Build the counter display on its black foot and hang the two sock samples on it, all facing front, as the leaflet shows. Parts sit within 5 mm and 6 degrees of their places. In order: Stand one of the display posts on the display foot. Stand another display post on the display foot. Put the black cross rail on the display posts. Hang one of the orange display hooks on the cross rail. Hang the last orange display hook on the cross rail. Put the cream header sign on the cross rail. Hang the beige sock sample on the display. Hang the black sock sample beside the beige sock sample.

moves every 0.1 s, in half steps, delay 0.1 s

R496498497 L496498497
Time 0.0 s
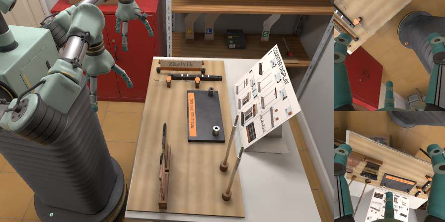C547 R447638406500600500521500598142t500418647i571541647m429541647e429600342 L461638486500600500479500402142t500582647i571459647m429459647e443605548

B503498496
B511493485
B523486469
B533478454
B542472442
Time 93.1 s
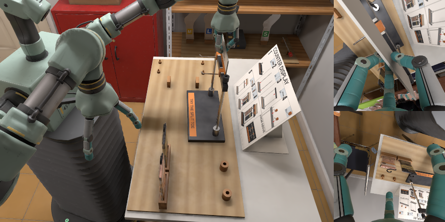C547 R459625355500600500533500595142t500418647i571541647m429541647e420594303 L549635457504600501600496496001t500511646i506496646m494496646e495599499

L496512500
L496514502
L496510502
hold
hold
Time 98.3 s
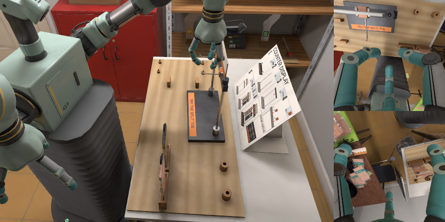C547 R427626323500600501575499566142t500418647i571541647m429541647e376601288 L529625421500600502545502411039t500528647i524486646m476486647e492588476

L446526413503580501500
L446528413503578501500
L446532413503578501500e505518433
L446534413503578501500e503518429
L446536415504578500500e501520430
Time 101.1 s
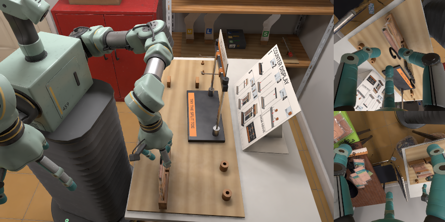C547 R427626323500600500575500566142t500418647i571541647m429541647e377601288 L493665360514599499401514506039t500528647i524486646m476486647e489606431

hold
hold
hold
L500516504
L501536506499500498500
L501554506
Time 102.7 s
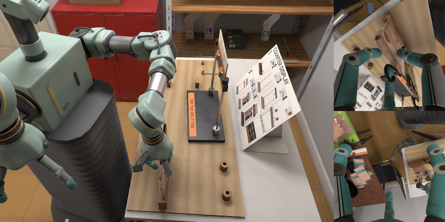C547 R427626323500600500575500566142t500418647i571541647m429541647e377601289 L494680360514599499401514506033t500524647i521488646m479488647e492615431

Lt500495500i496502500
Lt500495500i496502500m505503500
Lt500495500i496502500m505503500
Lt500495500i496502500m505503500
Lt500495500i496503500m505503500
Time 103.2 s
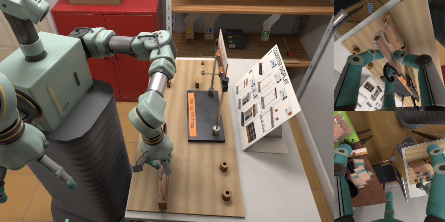C547 R427626323500600500575500566142t500418647i571541647m429541647e377601289 L494680360514599499401514506018t500516647i516491647m486492647e492615431

Lt500500499i496503500m505503500
Lt500501500i496503500m506504499
Li495503500m506504499
Li495503500m506504499
Li495503499m506504499
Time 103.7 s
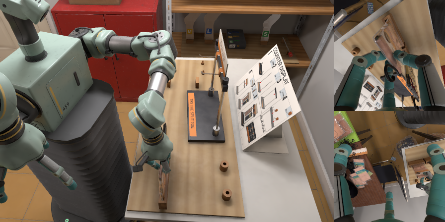C547 R427626323500600500575500566142t500418647i571541647m429541647e377601289 L494680360514599499401514506012t500518647i511493647m491494648e492615431

Lt500496498i497502498m503503498
Lt500492496i495504496m506505495
Lt500489495i492506494m509507493
Lt500489495i491507494m509508493
Li492507495
Lt500490496i493507495
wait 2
L499474503
L499452503m507509495
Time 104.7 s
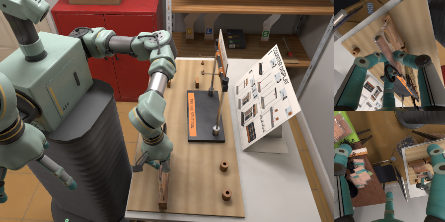C547 R427626323500600500575500566142t500418647i571541647m429541647e377601289 L494679360514599499401514506006t500517647i507495646m494495646e492615431

L499426503
L497418504
L503426510i494507495m507509494
L508440521
L521458541499500498500i491506495m510507494
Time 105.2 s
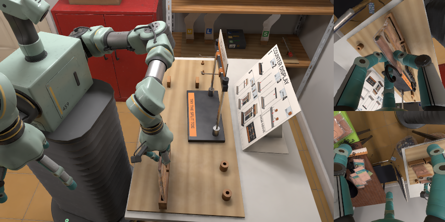C547 R427626323500600500575500566142t500418647i571541647m429541647e377601289 L494666361514599499401514506006t500517647i507495645m494495646e490606432

L534468564e523488555
L545476591
L553480615498500496500
L552484631
L549484639500498496500
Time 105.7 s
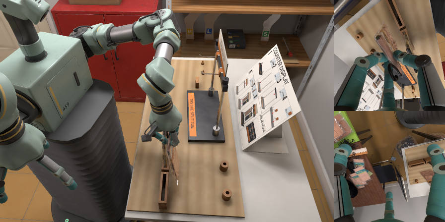C547 R427626323500600500575500566142t500418647i571541647m429541647e377601289 L503661378516599498402516506006t500517647i507495646m495495646e496603450

L544486641
L540488643501498497500
L536490645500498496500
L535492646
L531494648m508508494e494510641
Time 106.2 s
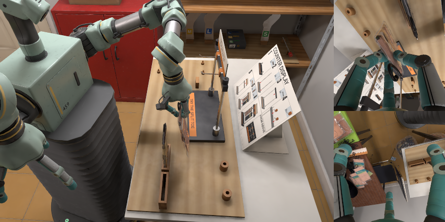C547 R427626323500600500575500566142t500418647i571541647m429541647e377601289 L511660402518598498402519505006t500517647i507495646m495495646e499601472

L527494649501500497500
L523496649501500497500
L520496649500498496500
L516496649
L514498649500498496500
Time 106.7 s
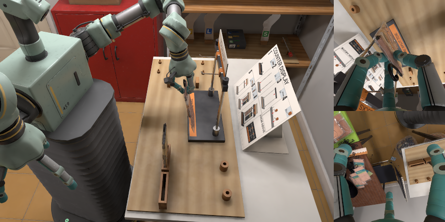C547 R427626323500600500575500566142t500418647i571541647m429541647e377601288 L517659434521598498402521504006t500517647i507495645m495495646e495604505

L512498650
L511500648500500496500
L511500640
L513502625501498497500
L519502600501498497500
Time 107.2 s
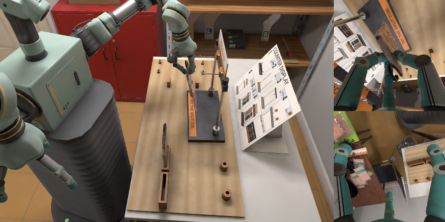C547 R427625324500600500575500566142t500418647i571541647m429541647e377601288 L520659460523597497403523504006t500517647i507495645m495495646e485608526

L525502572
L535500543
L541498520
L532498506
L519498502
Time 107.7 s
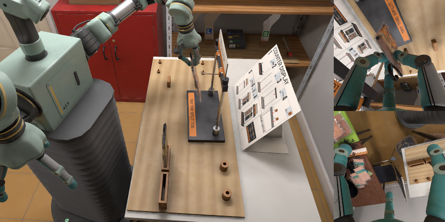C547 R427625324500600500575500566142t500418647i571541647m429541647e377601288 L526660472524597497403524503006t500517647i507495645m495495646e479612535

hold
hold
Li493506495
hold
hold
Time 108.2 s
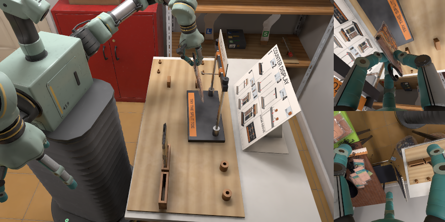C547 R427625324500600500575500566142t500418647i571541647m429541647e377601288 L528660472524597498403524503006t500517647i507495645m495495646e480611534

hold
L498498496
hold
hold
L497496499
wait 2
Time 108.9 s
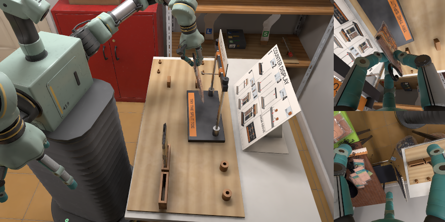C547 R427625324500600500575500566142t500418647i571541647m429541647e377601288 L528660471524597498403524503006t500517647i507495645m495495646e480611534

L507494501
L516494501499500503500
L525494501
L530496501
L531498500
L531500500
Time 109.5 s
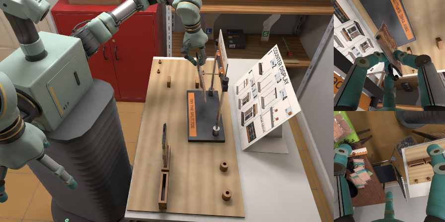C547 R427625323500600500575500566142t500418647i571541647m429541647e377601288 L532659471523597497403523503006t500517647i507495645m495495646e481611532

L530502501
L530504501
L530506501
L529508499
L525512496
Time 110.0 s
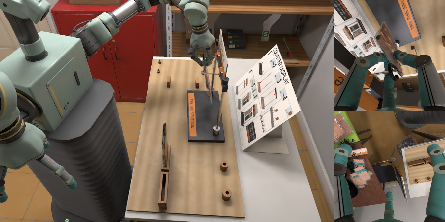C547 R427625324500600500575500566142t500418647i571541647m429541647e377601288 L539661471523597497403523503006t500517647i507495645m495495646e484611529

L520516495
L512512496
hold
Lt500489495i493506495m507508494
L498498501
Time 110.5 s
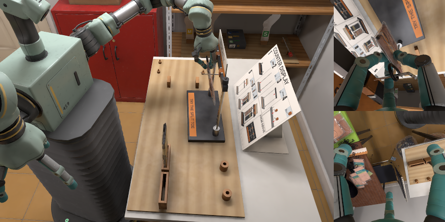C547 R427626323500600500575500566142t500418647i571541647m429541647e377601288 L542663470523597497403523503006t500517647i507495645m495495646e485612528

hold
hold
Lt500494498i496503498m504504498
Lt500501500i500500501m501500500
Lt500502500i501499500m499499500
Lt500503500i502499500m498499500
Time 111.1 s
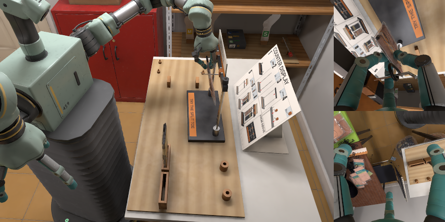C547 R427625323500600500575500566142t500418647i571541647m429541647e377601288 L542663470523597497403523503007t500518648i507495646m494495646e485612528

Lt500503499i503498499m496498499
Lt500507499i509495500m489495500
Li510495500m488494500
Lt500504500i509496501
Lt500499500
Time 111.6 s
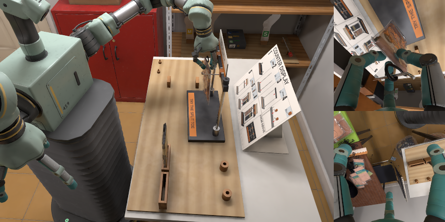C547 R427626324500600500575500566142t500418647i571541647m429541647e377601288 L542663470523597497403523503024t500525647i514491645m485491646e485612528

Lt500499500
L498498501501498497500t500497500
L499498503500498491500t500499500i499500500m500501500
L497498504500498487500t500495498i495503498m504503498
L497498504500500482500t500493497i491505496m509506496
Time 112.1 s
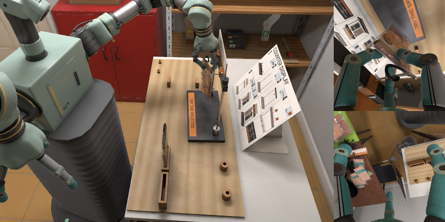C547 R427626323500600500575500566142t500418647i571541647m429541647e377601288 L542663470525597498403525502030t500524647i519489646m481488646e485612529

L497498504502500481500t500499500i502499501m499500501
L498498505502500481500m496498502
L497498504502500481500
L497500504500500482500
L499498503501500484500
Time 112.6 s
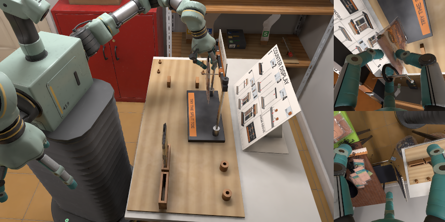C547 R427625324500600500575500566142t500418647i571541647m429541647e377601288 L542663471537593499407537503029t500522646i519489647m481489646e483614532

L501498502
L501498502
L503498501
hold
L498498501
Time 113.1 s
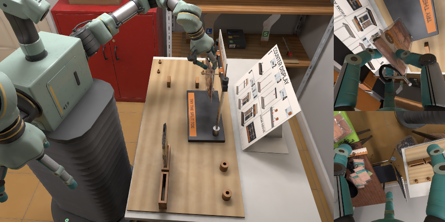C547 R427625324500600500575500566142t500418647i571541647m429541647e377601288 L543663471542591499409542503029t500522646i520489647m480489646e482614533

L494498501
L492498502
L489496501
L489496501
L489498501
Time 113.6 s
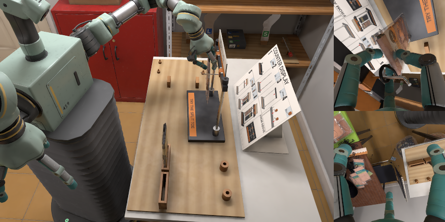C547 R427625324500600500575500566142t500418647i571541647m429541647e377601288 L542663471542591499409542503029t500522646i520489647m480489646e482615533

L489498501
L489498501
L489496501
hold
L494498501
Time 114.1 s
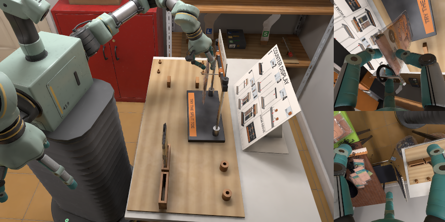C547 R427625324500600500575500566142t500418647i571541647m429541647e377601288 L541663471542591499409542503029t500522646i520489647m480489646e482615533

L494498501t500509500i507496500m493496500
Lt500513500i511494500m490494500
Lt500511500
hold
hold
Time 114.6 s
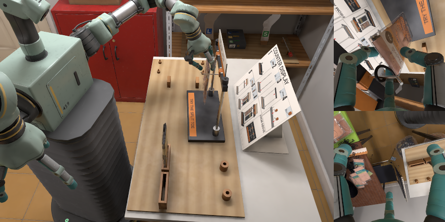C547 R427625324500600500575500566142t500418647i571541647m429541647e377601288 L540663471542591499409542503049t500534646i528484647m472484646e481615534

Lm499499500
hold
hold
L500498500
hold
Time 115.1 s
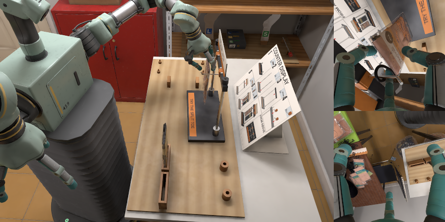C547 R427625324500600500575500566142t500418647i571541647m429541647e377601288 L540663471542591499409542503054t500535646i531482647m470483647e481615534

hold
hold
hold
L498496501
L498494501
L492480502
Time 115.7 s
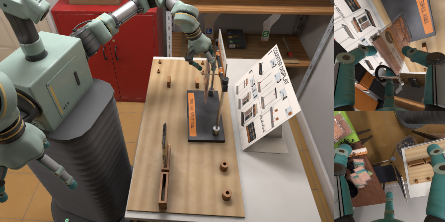C547 R427625324500600500575500566142t500418647i571541647m429541647e377601288 L540663471542591499409542503054t500535646i531482647m470482647e482615534

L485460501
L472446503
L463440503
L459440503500500504500
L456440502500500509500
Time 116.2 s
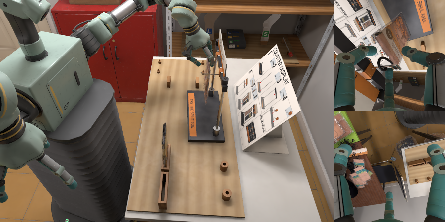C547 R427626324500600500575500566142t500418647i571541647m429541647e377601288 L537657471542591499409542503054t500535646i531482647m470482647e480612534

L458440501500500513500
L462440499499500516500t500497500i497502500m503502500
L463450489501500515500t500495500i495503500m504503500
L465464470500500513500
L460484442501502511500t500495500i496502500m504502500
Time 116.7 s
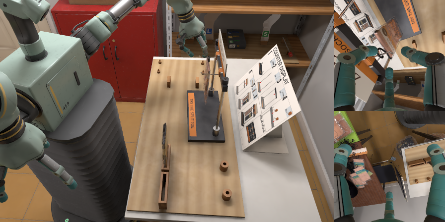C547 R427625324500600500575500566142t500418647i571541647m429541647e377601288 L529646471535594498406535503049t500533646i529484647m472484647e478606534

L455500410500502509500i496502499m504502499
L449514389502502508500t500498500i498501500m502501500
L447522375502502508500t500498499i496502499m504502499
L445526371500502509500t500500501i500500501m500500501
L446528368500502509500t500501500i501500500
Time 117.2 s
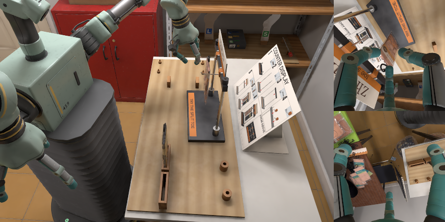C547 R427626323500600500575500566142t500418647i571541647m429541647e377601289 L520646452528596499404528504037t500527646i523487646m477487646e486600518

L446528368498502510500
L447530370
L447530370497502508500
L447532370500502509500
L447534370500502509500t500499500
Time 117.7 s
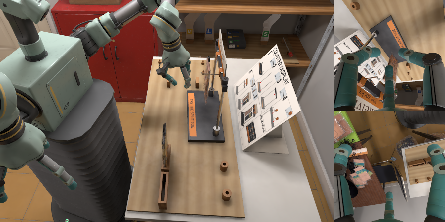C547 R427626323500600500575500566142t500418647i571541647m429541647e377601289 L509652426523597499403523505040t500529646i524486646m476486647e496599495

L447536372500502509500
L448538374500502509500
L451540379498502510500
L457538396
L466536419498502505500
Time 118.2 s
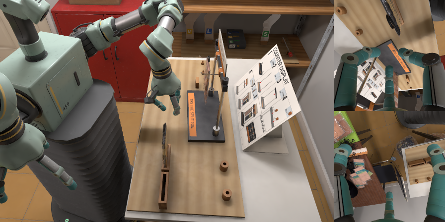C547 R427626323500600500575500566142t500418647i571541647m429541647e377601289 L499660401516599500402516506039t500528646i524486646m476486647e499602469

L478526451
hold
hold
hold
hold
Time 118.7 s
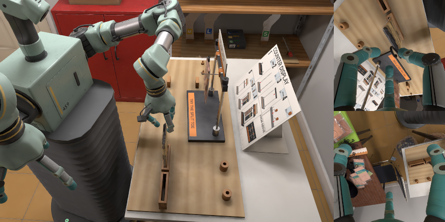C547 R427626323500600500575500566142t500418647i571541647m429541647e377601289 L496665392515599499401515507039t500528646i524486646m476486647e499604462

hold
hold
hold
L498498505
hold
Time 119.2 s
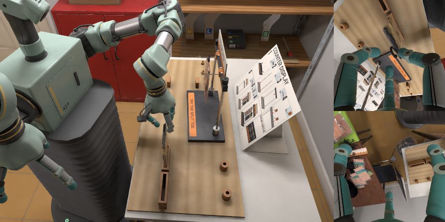C547 R427626323500600500575500566142t500418647i571541647m429541647e377601289 L496665392515599499401515507039t500528646i524486646m476486647e499604462

hold
hold
hold
L499516503
L499534503
L497554504
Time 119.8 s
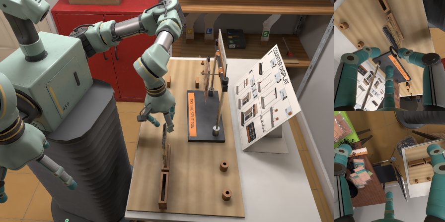C547 R427626323500600500575500566142t500418647i571541647m429541647e377601289 L496665393515599499401515507039t500528646i524486646m476486647e499604463

L497560504
L497564504e515552495
L499560503
L497544504
hold
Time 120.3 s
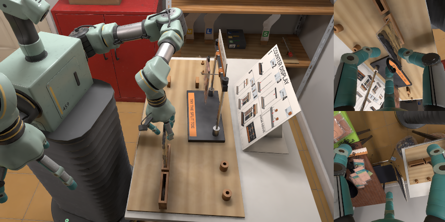C547 R427626323500600500575500566142t500418647i571541647m429541647e377601289 L496677393515599499401515507039t500528646i524486646m476486647e502612462

hold
Lt500497500i496502500m504503499
Lt500496500m505503499
Lt500496500i496502500m505503500
Lt500496500i496502500m504502500
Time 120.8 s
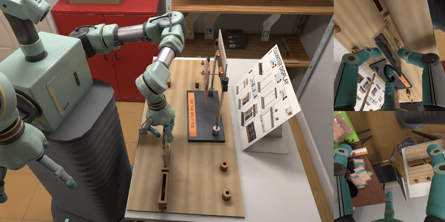C547 R427626323500600500575500566142t500418647i571541647m429541647e377601289 L496680393515599499401515507033t500525646i522488647m479488646e503615462

Lt500496500i496502500m504502500
Lt500496500i496502500m505502500
Lt500496500i496502500m504502500
Lt500496500i496502500m504502500
Lt500496500i496502500m504503500
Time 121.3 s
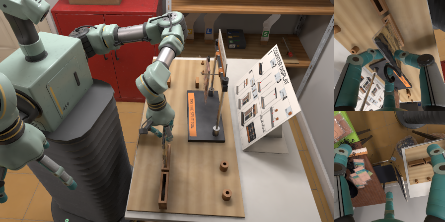C547 R427626323500600500575500566142t500418647i571541647m429541647e377601289 L496680393515599499401515507022t500519646i517490647m485491647e503615462

Lt500496500i496502500m504503500
Lt500501500i496503500m505503500
Lt500501500i495503500m500500499
Li495503500m499500499
Li495503500
